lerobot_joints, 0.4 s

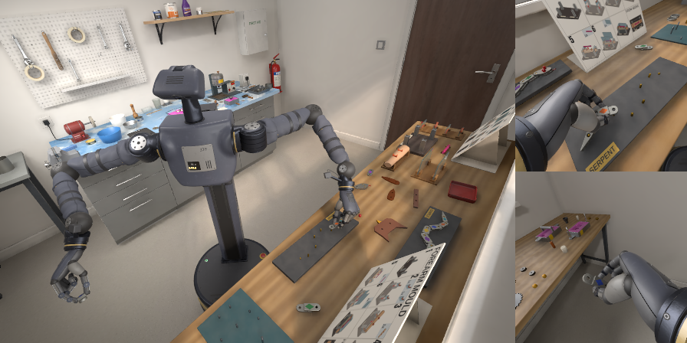R joints 50 79 -65 119 31 -44 119, 560 -330 143, 45 51 -73, 75 -66 0, 6, tips 15 33 124, 15 63 125, 6 45 63, -10 42 56, -22 41 51. L joints 88 127 -117 109 124 -28 -20, 276 534 51, 14 -41 -90, -95 -32 0, 5, tips 15 -33 124, 16 -61 126, 7 -45 63, -10 -43 56, -22 -41 51. Torso joints 730. Base. Camera 985 261 824, -83 -3 -56, 2 100 -9
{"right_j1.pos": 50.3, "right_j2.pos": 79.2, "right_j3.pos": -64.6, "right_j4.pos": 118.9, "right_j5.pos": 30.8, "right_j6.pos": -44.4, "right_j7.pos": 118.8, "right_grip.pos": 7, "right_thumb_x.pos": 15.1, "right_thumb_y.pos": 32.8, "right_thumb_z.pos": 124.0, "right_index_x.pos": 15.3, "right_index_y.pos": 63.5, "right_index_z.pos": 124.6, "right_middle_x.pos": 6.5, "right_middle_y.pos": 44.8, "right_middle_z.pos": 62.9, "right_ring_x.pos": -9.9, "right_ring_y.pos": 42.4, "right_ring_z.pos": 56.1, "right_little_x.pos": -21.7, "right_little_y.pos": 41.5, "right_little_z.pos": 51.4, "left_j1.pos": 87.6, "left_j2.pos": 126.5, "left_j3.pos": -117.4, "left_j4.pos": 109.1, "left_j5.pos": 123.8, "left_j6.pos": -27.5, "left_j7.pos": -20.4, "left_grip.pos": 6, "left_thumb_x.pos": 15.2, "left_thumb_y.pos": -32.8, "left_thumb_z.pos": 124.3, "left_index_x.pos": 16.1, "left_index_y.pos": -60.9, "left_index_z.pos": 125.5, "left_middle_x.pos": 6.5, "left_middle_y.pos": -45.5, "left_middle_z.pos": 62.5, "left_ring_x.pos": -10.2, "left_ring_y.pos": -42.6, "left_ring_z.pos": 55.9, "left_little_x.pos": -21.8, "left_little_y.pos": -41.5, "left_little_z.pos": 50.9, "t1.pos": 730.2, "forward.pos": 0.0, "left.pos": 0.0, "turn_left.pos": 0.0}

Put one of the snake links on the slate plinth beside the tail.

{"right_j1.pos": 50.3, "right_j2.pos": 79.2, "right_j3.pos": -64.6, "right_j4.pos": 118.9, "right_j5.pos": 30.8, "right_j6.pos": -44.4, "right_j7.pos": 118.8, "right_grip.pos": 0, "right_thumb_x.pos": 16.9, "right_thumb_y.pos": 44.4, "right_thumb_z.pos": 119.7, "right_index_x.pos": 17.7, "right_index_y.pos": 51.7, "right_index_z.pos": 120.9, "right_middle_x.pos": 6.5, "right_middle_y.pos": 44.8, "right_middle_z.pos": 62.9, "right_ring_x.pos": -10.0, "right_ring_y.pos": 42.6, "right_ring_z.pos": 55.8, "right_little_x.pos": -21.4, "right_little_y.pos": 41.5, "right_little_z.pos": 51.4, "left_j1.pos": 87.7, "left_j2.pos": 127.1, "left_j3.pos": -118.7, "left_j4.pos": 108.9, "left_j5.pos": 123.9, "left_j6.pos": -25.8, "left_j7.pos": -19.8, "left_grip.pos": 0, "left_thumb_x.pos": 16.4, "left_thumb_y.pos": -47.4, "left_thumb_z.pos": 119.3, "left_index_x.pos": 18.2, "left_index_y.pos": -46.1, "left_index_z.pos": 120.5, "left_middle_x.pos": 6.5, "left_middle_y.pos": -45.6, "left_middle_z.pos": 62.6, "left_ring_x.pos": -10.4, "left_ring_y.pos": -42.9, "left_ring_z.pos": 55.7, "left_little_x.pos": -21.4, "left_little_y.pos": -41.4, "left_little_z.pos": 50.8, "t1.pos": 730.2, "forward.pos": 0.0, "left.pos": 0.0, "turn_left.pos": 0.0}
